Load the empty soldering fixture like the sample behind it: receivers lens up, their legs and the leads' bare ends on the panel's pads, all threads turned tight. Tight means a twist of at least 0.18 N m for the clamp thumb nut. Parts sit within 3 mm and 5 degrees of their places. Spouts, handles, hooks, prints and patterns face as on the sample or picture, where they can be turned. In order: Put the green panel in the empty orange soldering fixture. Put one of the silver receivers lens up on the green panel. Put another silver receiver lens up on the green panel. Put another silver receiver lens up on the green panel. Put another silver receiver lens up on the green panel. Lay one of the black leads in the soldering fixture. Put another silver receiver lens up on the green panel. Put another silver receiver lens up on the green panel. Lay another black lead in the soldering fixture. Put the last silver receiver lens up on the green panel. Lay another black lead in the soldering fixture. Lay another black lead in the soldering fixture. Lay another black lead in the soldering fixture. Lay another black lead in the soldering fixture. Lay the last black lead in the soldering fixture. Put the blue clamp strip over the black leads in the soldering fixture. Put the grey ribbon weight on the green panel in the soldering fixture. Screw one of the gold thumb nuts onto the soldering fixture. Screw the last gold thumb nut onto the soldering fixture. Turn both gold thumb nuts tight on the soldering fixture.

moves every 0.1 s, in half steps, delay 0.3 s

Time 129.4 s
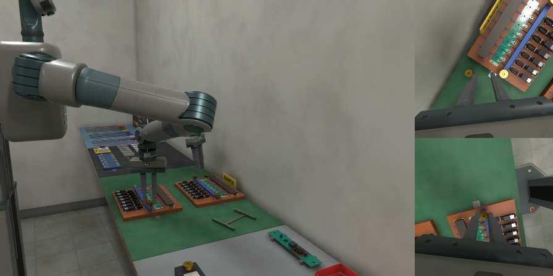C513 R447628535501600500400501497023e492530471 L495628637516598492462499408038e402537658

L505524504
L501510498
hold
L499498497500500500500
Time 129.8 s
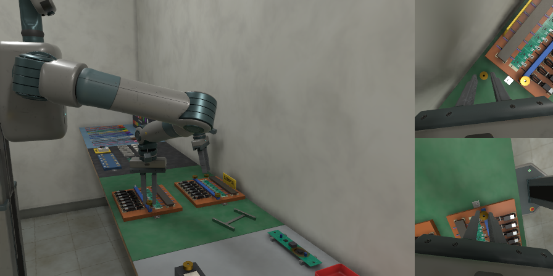C513 R447628535501600500400501498023e492530471 L501633645519598493470500405038e406540654

L499498497
hold
hold
hold
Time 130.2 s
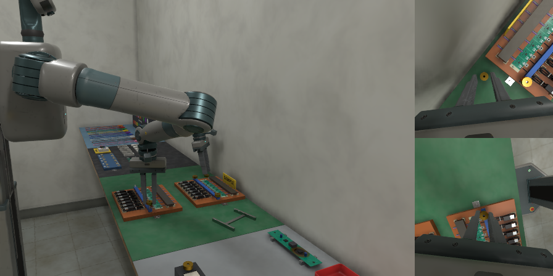C513 R447628535501600500400501498023e492530471 L501634645520598494470500405038e406541653

R499498497 L497496497
R500500496 L498496495
hold
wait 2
L498500499
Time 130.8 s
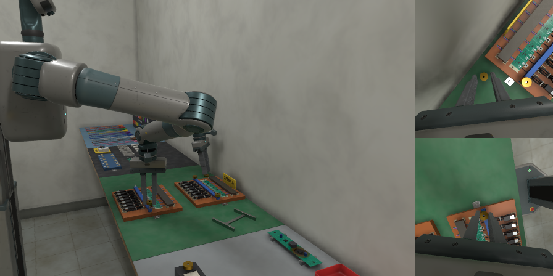C513 R447628535501600500400501498023e492530470 L501634644520598494470500405038e406541653

L498504499
L498512499
L498516499
L496516499
L497512497
